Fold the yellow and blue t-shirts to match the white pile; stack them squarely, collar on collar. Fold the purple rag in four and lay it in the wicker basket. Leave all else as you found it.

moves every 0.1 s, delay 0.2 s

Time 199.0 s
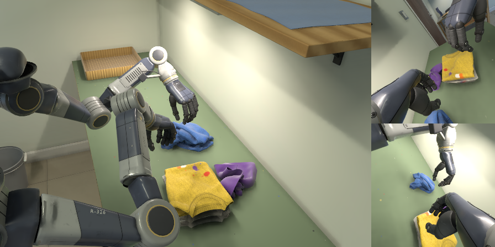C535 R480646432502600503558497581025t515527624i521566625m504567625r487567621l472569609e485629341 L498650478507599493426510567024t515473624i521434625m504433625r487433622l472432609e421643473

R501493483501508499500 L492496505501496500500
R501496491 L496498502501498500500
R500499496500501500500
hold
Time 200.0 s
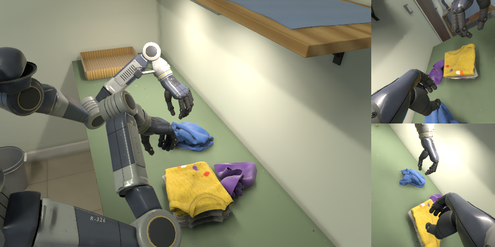C535 R481644424504600504569495573025t515527624i521566625m504567625r487567621l472569609e485630338 L495649481507600495422509562024t515473624i521434625m504433625r487433622l472432609e419644474

B498519500
B497526500
B497532500
B497537500
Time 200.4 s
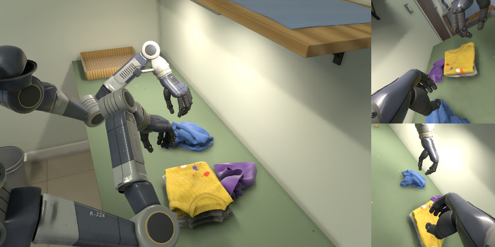C535 R479644430504600504569494573025t515527624i521566625m504567625r487567621l472569609e482630345 L493648486507600495422508562024t515473624i521434625m504433625r487433622l472432609e416644481

B496542500
B496547500
B496552500
B495556500
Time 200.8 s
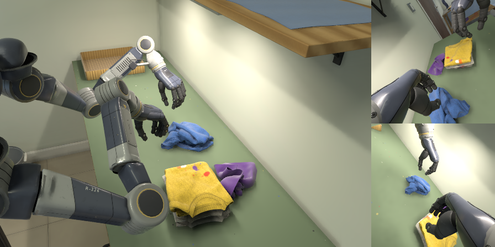C535 R472644446504600504569495573025t515527624i521566625m504567625r487567621l472569609e475630363 L487649503507600495422509562024t515473624i521434625m504433625r487433622l472432609e409644499

B494558500
B494561500
R499499499 B495563500
B495564500
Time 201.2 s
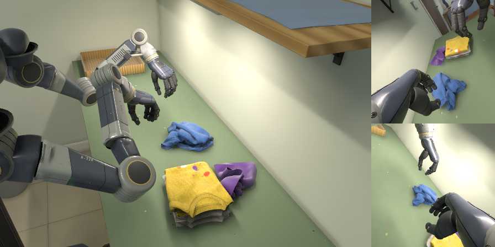C535 R463644470504600504569495573025t515527624i521566625m504567625r487567621l472569609e466630387 L477649527507600495422509562024t515473624i521434625m504433625r487433622l472432609e399644523

B494564500
B494564500
B494564500
B494562500
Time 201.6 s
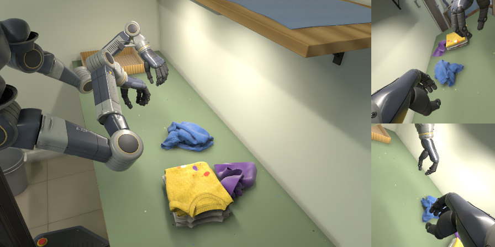C535 R453644498504600504569495573025t515527624i521566625m504567625r487567621l472569609e455630414 L467649554507600495422509562024t515473624i521434625m504433625r487433622l472432609e389644550

B495560500
B495557500
B495553500
B496549500
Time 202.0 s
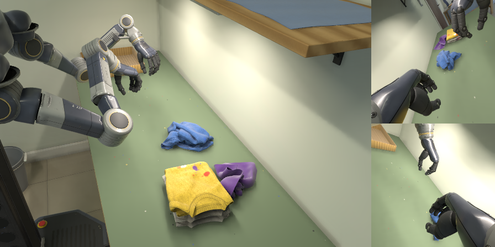C535 R442643523504600504569495573025t515527624i521566625m504567625r487567621l472569609e446630439 L457649580507600495422509562024t515473624i521434625m504433625r487433622l472432609e379644575

L499498497500500500500 B496545500
B496540500
B497535500
B498529500
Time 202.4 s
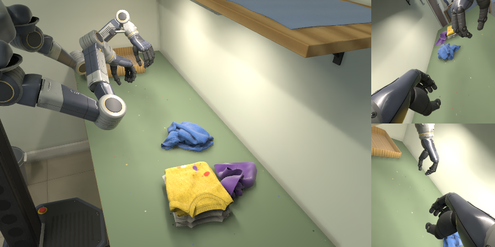C535 R435644543504600504569495573025t515527624i521566625m504567625r487567621l472569609e438630458 L449649599507600495422509562024t515473624i521434625m504433625r487433622l472432609e372644594

B498522500
L500499498 B498516500
B499510500
hold
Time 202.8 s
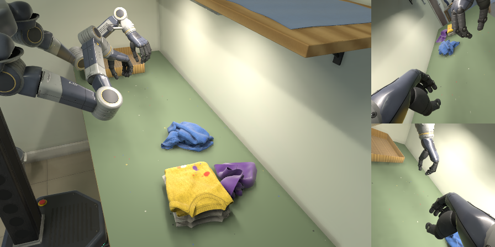C535 R430644555504600504569495573025t515527624i521566625m504567625r487567621l472569609e434630468 L445649611507600494422509562024t515473624i521434625m504433625r487433622l472432609e368644604

hold
R500500497 L500499496t500501500i500498500m500499500r500499500l500498500
R502500491500501500500 L503500488500498500500t500508500i500492500m500492500r500492500l500492500
R504500482 L507502479500496500500l500492500
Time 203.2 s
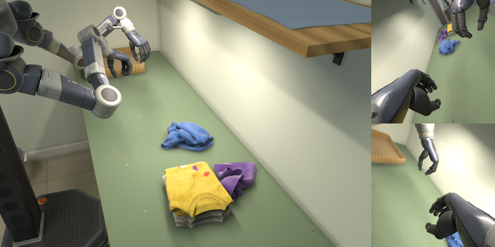C535 R430644556504600504569495573025t515527624i521566625m504567625r487567621l472569609e434630469 L444649612507600495422509562024t515473624i521434625m504433625r487433622l472431609e368644605

R508500471500502500500 L513504466501494500500
R511501463500503500500 L517505455501493501500
R512502459500503500500e497510464 L519505452500492501500
R512504459500503500500e495510462 L519506454500492500500
